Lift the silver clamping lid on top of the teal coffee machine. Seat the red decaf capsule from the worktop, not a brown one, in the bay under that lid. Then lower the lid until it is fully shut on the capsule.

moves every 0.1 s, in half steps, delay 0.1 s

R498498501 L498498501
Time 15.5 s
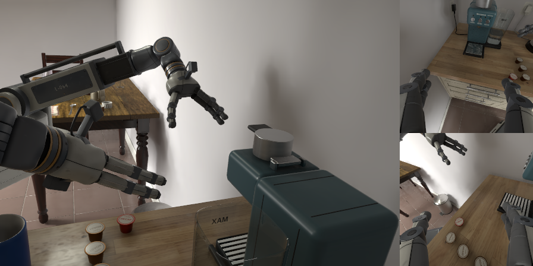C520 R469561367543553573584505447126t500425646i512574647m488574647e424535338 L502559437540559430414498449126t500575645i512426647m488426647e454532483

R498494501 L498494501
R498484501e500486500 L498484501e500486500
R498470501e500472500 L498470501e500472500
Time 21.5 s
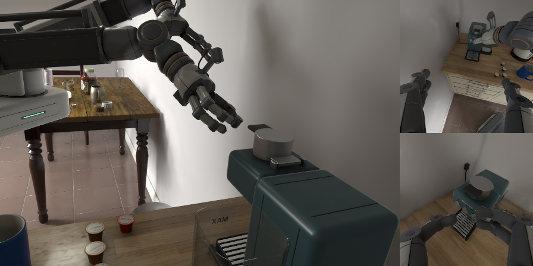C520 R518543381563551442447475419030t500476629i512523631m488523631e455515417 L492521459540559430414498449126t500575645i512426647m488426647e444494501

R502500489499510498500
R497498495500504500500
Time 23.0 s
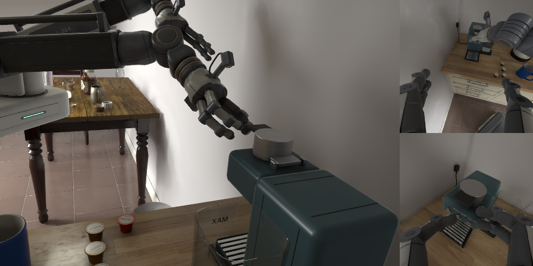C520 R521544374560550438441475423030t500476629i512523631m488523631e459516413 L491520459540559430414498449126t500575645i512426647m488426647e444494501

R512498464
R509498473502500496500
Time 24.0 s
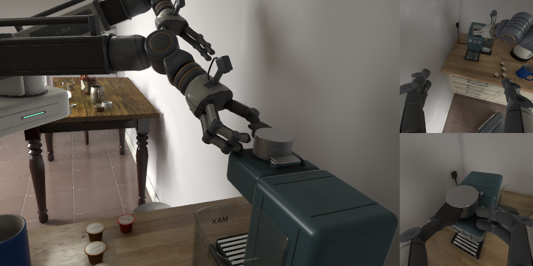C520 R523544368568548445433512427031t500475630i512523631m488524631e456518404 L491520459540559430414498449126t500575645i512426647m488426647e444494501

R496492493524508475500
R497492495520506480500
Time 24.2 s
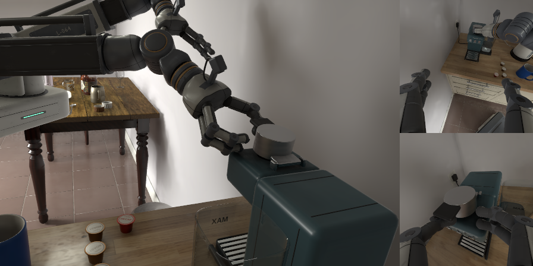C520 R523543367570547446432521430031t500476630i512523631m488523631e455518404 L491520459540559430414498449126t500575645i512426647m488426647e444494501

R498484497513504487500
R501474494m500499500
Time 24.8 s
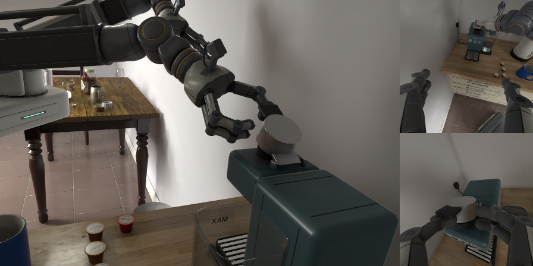C520 R524533362571543444432523431030t500476629i512523631m488522631e456511400 L491520459540559430414498449126t500575645i512426647m488426647e444494501

R520448446465500516500
R523456440465498516500
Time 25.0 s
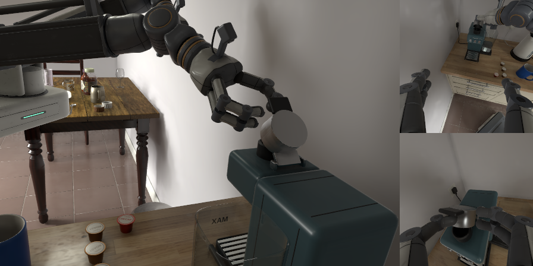C520 R526528357569540440431511429030t500476629i512523631m488523631e460508398 L491520459540559430414498449126t500575645i512426647m488426647e444494501

R524470437470498512500
R522482438476500511500
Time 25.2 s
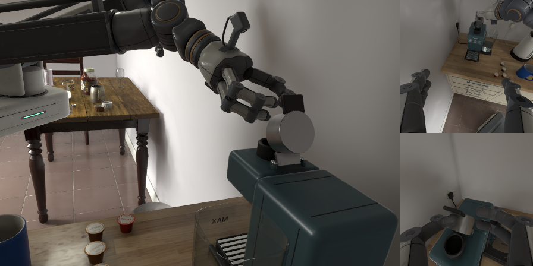C520 R529525350567537436431500428030t500476629i512523631m488523631e464506394 L491520459540559430414498449126t500575645i512426647m488426647e444494501

R518494448484500505500
R514498460492500503500
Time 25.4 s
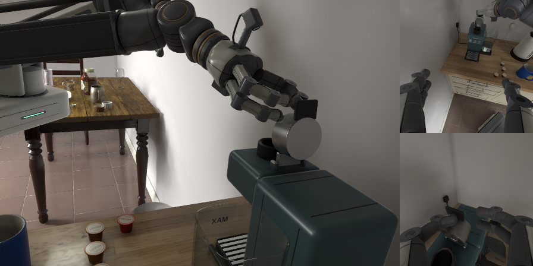C520 R531524346566535434431494428030t500476629i512523631m488523631e465507392 L491520459540559430414498449126t500575645i512426647m488426647e444494501

R506500477t500499501
hold
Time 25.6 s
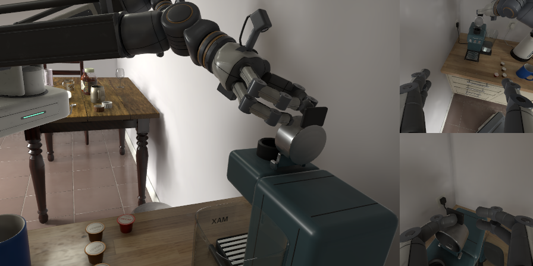C520 R532524342566534433431492428030t500476629i512523631m488523631e468507388 L491520459540559430414498449126t500575645i512426647m488426647e444494501

hold
hold
Rt500500499
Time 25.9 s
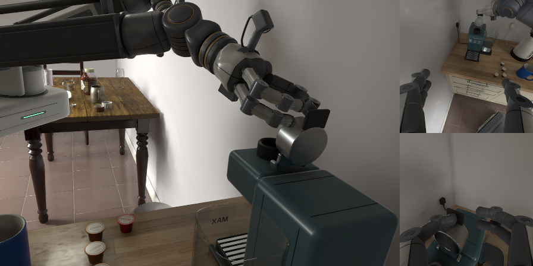C520 R532524342566534433431492428031t500476629i512523631m488523631e468507388 L491520459540559430414498449126t500575645i512426647m488426647e444494501

hold
R497496502
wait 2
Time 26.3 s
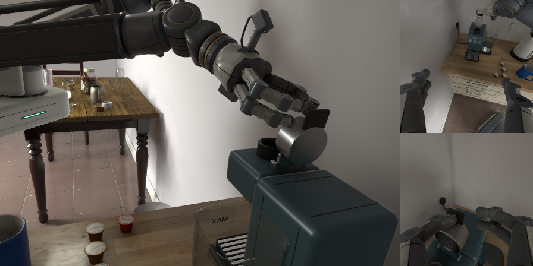C520 R532524342566534433431492428031t500476629i512523631m488523631e468508388 L491520459540559430414498449126t500575645i512426647m488426647e444494501

hold
R490492511500494507500t500492500i500508500m500508500
R479490523502488513500
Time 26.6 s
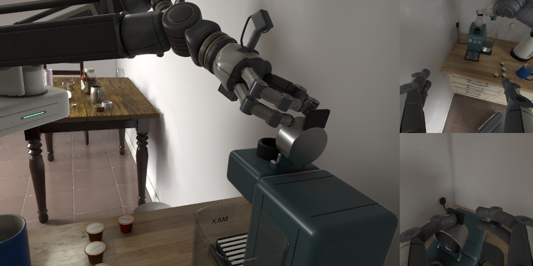C520 R532524342566535433431492428031t500475629i512523631m488524631e467507389 L491520459540559430414498449126t500575645i512426647m488426647e444494501

R459496536503482519500t500493501
R441510545504478524500
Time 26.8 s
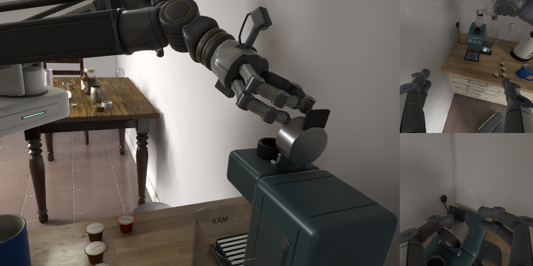C520 R530524345567539437435489425043t500469629i512530631m488530631e463504389 L491520459540559430414498449126t500575645i512426647m488426647e444494501

R428526551504474528500t500499500
R422536553507472529500
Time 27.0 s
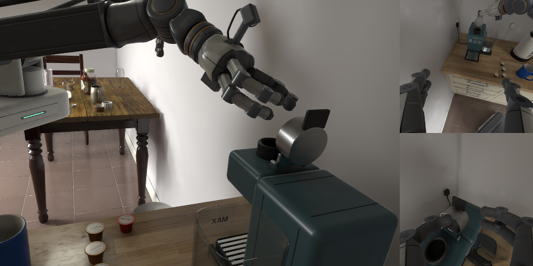C520 R526525349568544441441485421046t500467630i512531631m488531631e460503390 L491520459540559430414498449126t500575645i512426647m488426647e444494501

R423548550508472531500
R426556548507472529500
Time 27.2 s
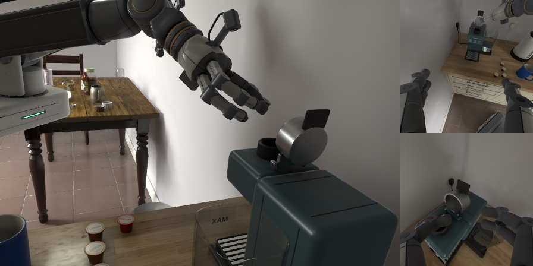C520 R516530356569554451453481414047t500467629i512531631m488531631e449503392 L491520459540559430414498449126t500575645i512426647m488426647e444494501

R430560543505472530500
R435560540507472529500
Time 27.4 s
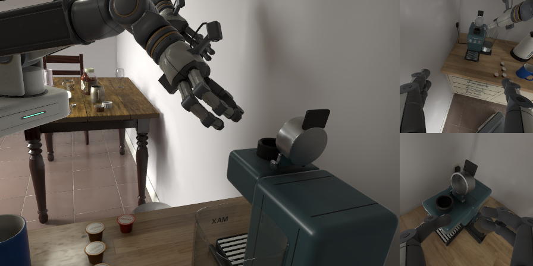C520 R511535360568560456461479410047t500467629i512531631m488531631e446504392 L491520459540559430414498449126t500575645i512426647m488426647e444494501

R440562536507474529500
R444562534507474529500
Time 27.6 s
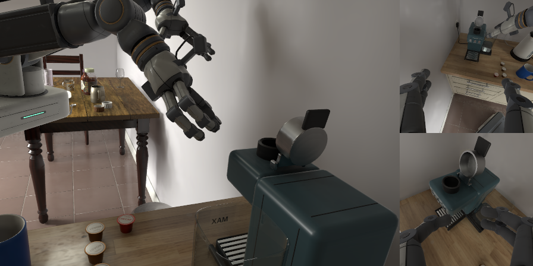C520 R503543365564569466475477406047t500467629i512531631m488531631e439507392 L491520459540559430414498449126t500575645i512426647m488426647e444494501

R445562533507472529500
R445564533508472531500
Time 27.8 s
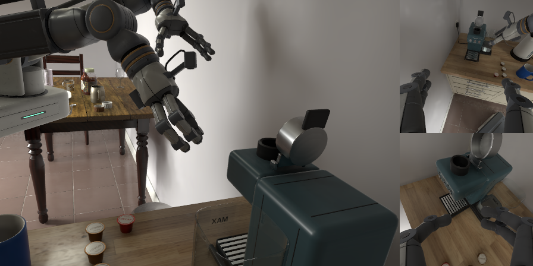C520 R497550369560575473486477404047t500467629i512531631m488531631e436509391 L491520459540559430414498449126t500575645i512426647m488426647e444494501

R442566533508472531500
R440566532509472528500
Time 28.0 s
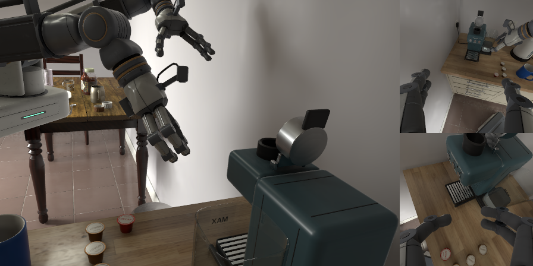C520 R492557372554582481498479402047t500467629i512531631m488531631e434512390 L491520459540559430414498449126t500575645i512426647m488426647e444494501

R437566531509472528500
R434570531509472528500
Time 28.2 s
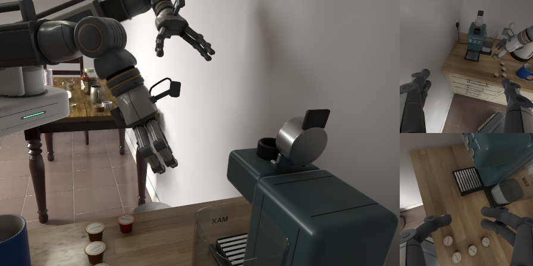C520 R487562375549586487507481402047t500467629i512531631m488531631e433514390 L491520459540559430414498449126t500575645i512426647m488426647e444494501

R434570531509472528500
R436568530509472528500
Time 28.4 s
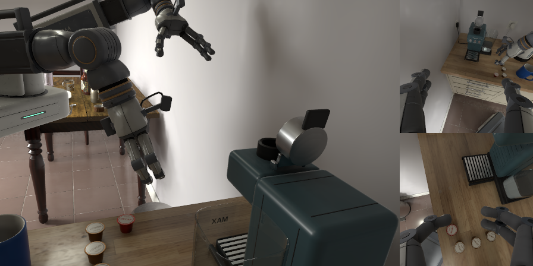C520 R481570378542591494518485403047t500467629i512531631m488531631e431518389 L491520459540559430414498449126t500575645i512426647m488426647e444494501

R446564523509474528500
R457560518507474526500
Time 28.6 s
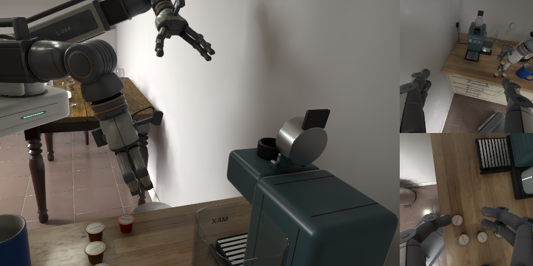C520 R472579383531595501531491405047t500467629i512531631m488531631e430524389 L491520459540559430414498449126t500575645i512426647m488426647e444494501

R473544510506480520500
R486528504504486514500
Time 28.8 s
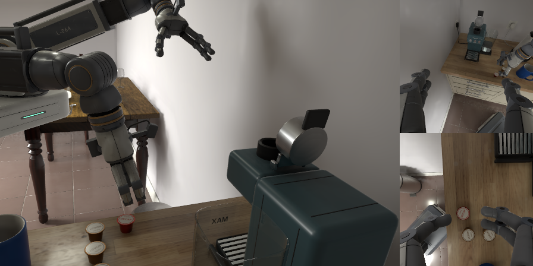C520 R469584384524597505538495408047t500467629i512531631m488531631e430526388 L491520459540559430414498449126t500575645i512426647m488426647e444494501

R496512501503492508500
hold
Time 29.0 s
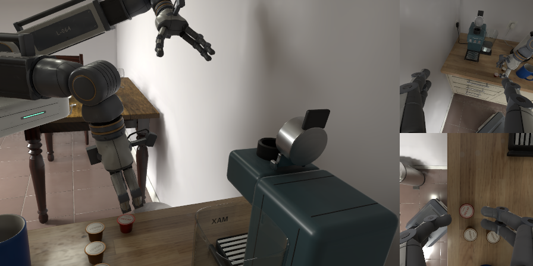C520 R468587385519598508543499410047t500467629i512531631m488531631e432528387 L491520459540559430414498449126t500575645i512426647m488426647e444494501

hold
hold
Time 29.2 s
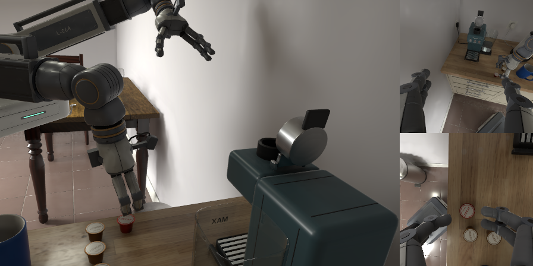C520 R468588385517598509545500410047t500467629i512531631m488531631e433529387 L491520459540559430414498449126t500575645i512426647m488426647e444494501

R499514498
R499534498
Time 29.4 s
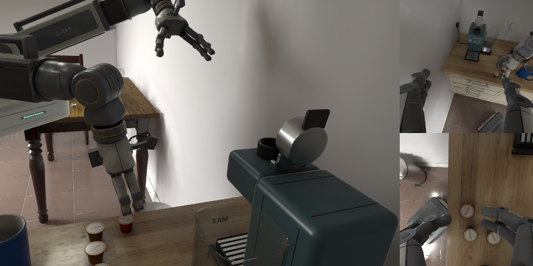C520 R468588385517598509544500410047t500467629i512531631m488531631e433529387 L491520459540559430414498449126t500575645i512426647m488426647e444494501

R501542497
R500540500
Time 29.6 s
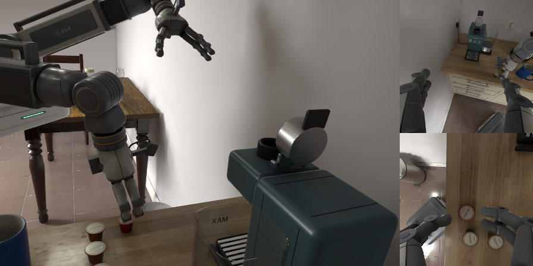C520 R468593384517598509544500410047t500467629i512531631m488531631e433533386 L491520459540559430414498449126t500575645i512426647m488426647e444494501

R500534500
R498526501
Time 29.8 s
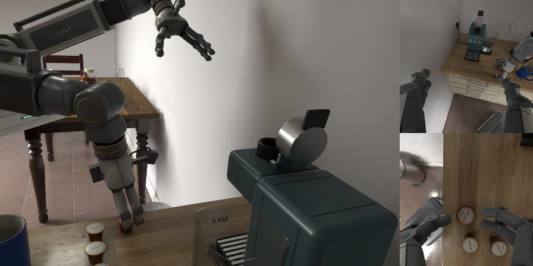C520 R468597384517598509544500410047t500467629i512531631m488531631e433536386 L491520459540559430414498449126t500575645i512426647m488426647e444494501

R499514498
hold
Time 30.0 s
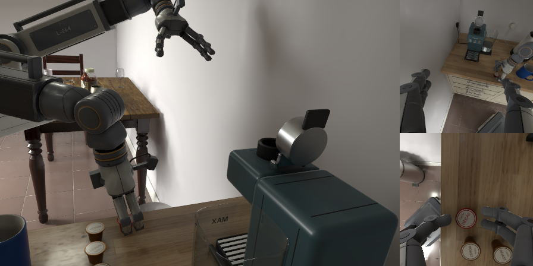C520 R468599384517598509544500410047t500467629i512531631m488531631e433537386 L491520459540559430414498449126t500575645i512426647m488426647e444494501

hold
Rt500503500i500495500m500496500
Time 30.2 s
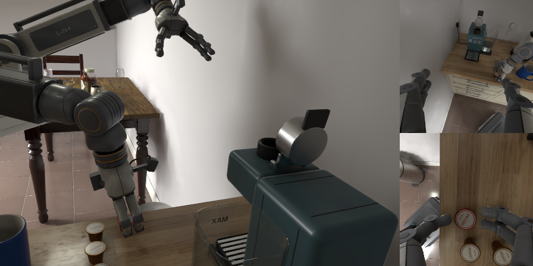C520 R468600384517598509544500410047t500467629i512531631m488531631e433538386 L491520459540559430414498449126t500575645i512426647m488426647e444494501

Rt500511500i500488500m500488500
Rt500511500m500488500
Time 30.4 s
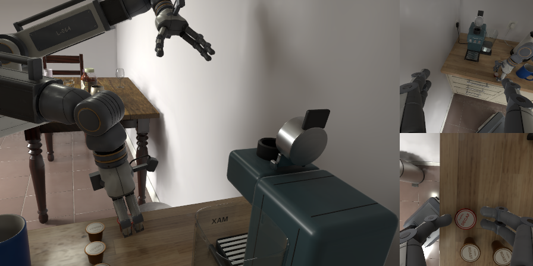C520 R468599384517598509544500410039t500471630i512527631m488527631e433538386 L491520459540559430414498449126t500575645i512426647m488426647e444494501

Rt500502499i500499499m500499499
Rt500502498i500500498m500500498
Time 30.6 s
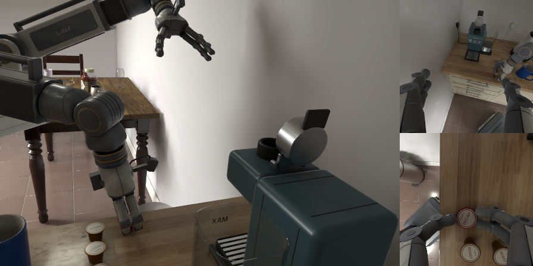C520 R468599384517598509544500410030t500475630i512522631m488523631e433538386 L491520459540559430414498449126t500575645i512426647m488426647e444494501

R498498501t500505497i500498497m500498497
Rt500507498i500495498m500495498
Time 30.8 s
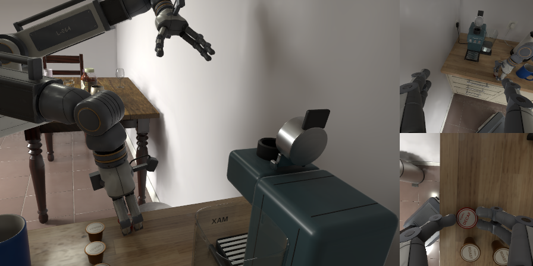C520 R468599384517598509544500410031t500476628i512523630m488524630e433538386 L491520459540559430414498449126t500575645i512426647m488426647e444494501

Rm500495499
R497494499t500505499m500495499
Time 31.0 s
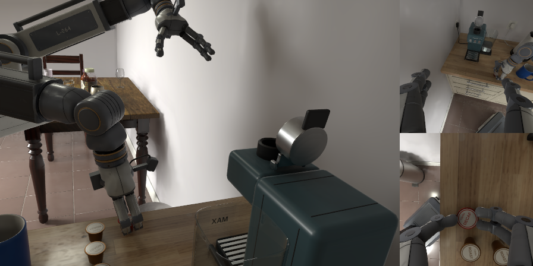C520 R468599384517598509544500410028t500478628i512522629m488523629e433538386 L491520459540559430414498449126t500575645i512426647m488426647e444494501

R497474499i500496500m500494499
R500452500t500506498
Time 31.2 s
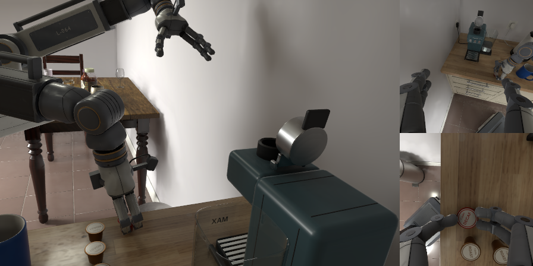C520 R468598384517598509544500410027t500477629i512521629m488522630e433537386 L491520459540559430414498449126t500575645i512426647m488426647e444494501

R500442500t500507497i500495499
R498448501
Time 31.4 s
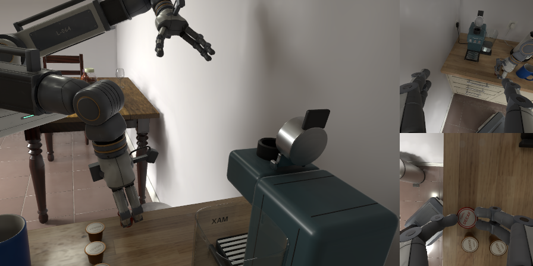C520 R468592384517598509544500410027t500477629i512521630m488522630e433532386 L491520459540559430414498449126t500575645i512426647m488426647e444494501

R497468499
R497486499
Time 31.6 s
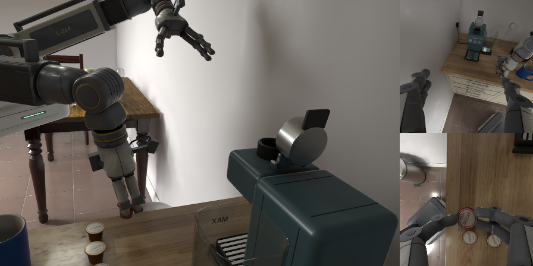C520 R468588384517598508544500410027t500477629i512521630m488522630e433529386 L491520459540559430414498449126t500575645i512426647m488426647e444494501

hold
hold
hold
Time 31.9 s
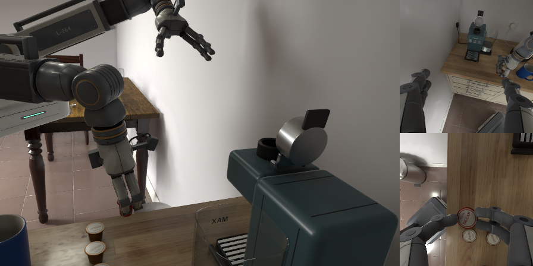C520 R468588384517598509544500410027t500477630i512521630m488522630e433529386 L491520459540559430414498449126t500575645i512426647m488426647e444494501

hold
R500498500
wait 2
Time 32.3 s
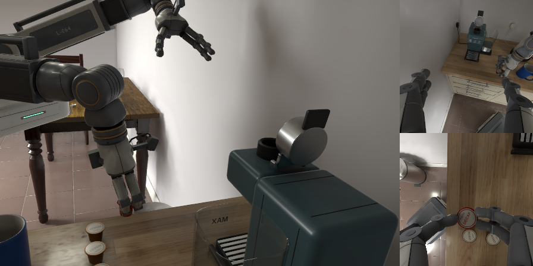C520 R468588384517598509544500410027t500477630i512521630m488522630e433529386 L491520459540559430414498449126t500575645i512426647m488426647e444494501

hold
R502476499501508497500
R508452497500516493500
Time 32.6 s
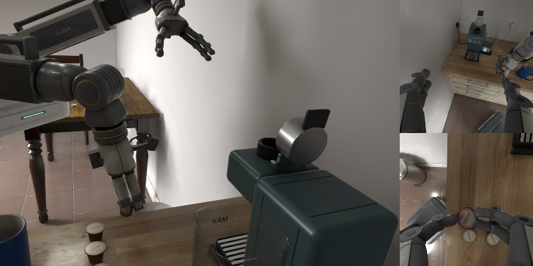C520 R468588384517598509544500410027t500477630i512521630m488522630e433529386 L491520459540559430414498449126t500575645i512426647m488426647e444494501

R521432491501524487500
R536426486502530484500
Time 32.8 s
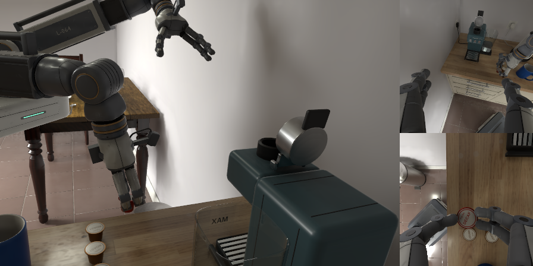C520 R469584384520598508540499408027t500477630i512521630m488522630e433526386 L491520459540559430414498449126t500575645i512426647m488426647e444494501

R549424480504534483500
R555426478504534481500
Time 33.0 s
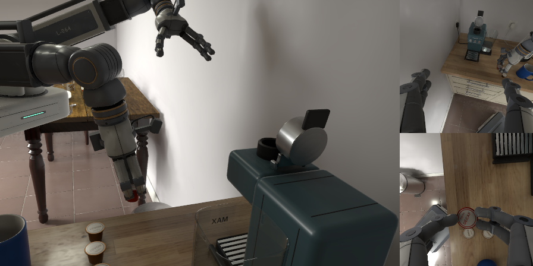C520 R474575382527596506527498404027t500477630i512521630m488522630e434518386 L491520459540559430414498449126t500575645i512426647m488426647e444494501

R557426477504534481500
R554424477504534481500
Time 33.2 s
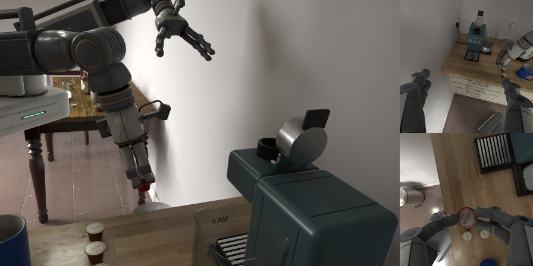C520 R480568380534594504515498401027t500477630i512521630m488522630e436513385 L491520459540559430414498449126t500575645i512426647m488426647e444494501

R552420478504534481500
R551416479504534481500
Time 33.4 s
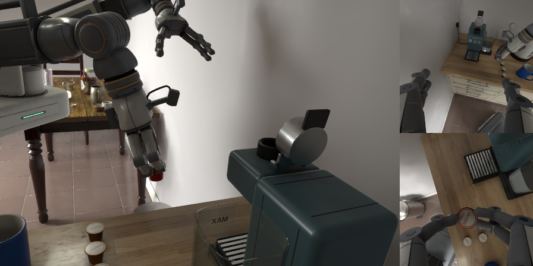C520 R484562378538592501506499400027t500477630i512521630m488522630e437510384 L491520459540559430414498449126t500575645i512426647m488426647e444494501

R549416480504534481500
R550416482504534481500
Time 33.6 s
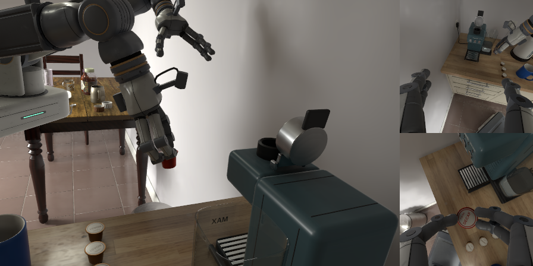C520 R490554375544590498494500400027t500477630i512521630m488522630e439504384 L491520459540559430414498449126t500575645i512426647m488426647e444494501

R553420482506534480500
R558426484506534480500
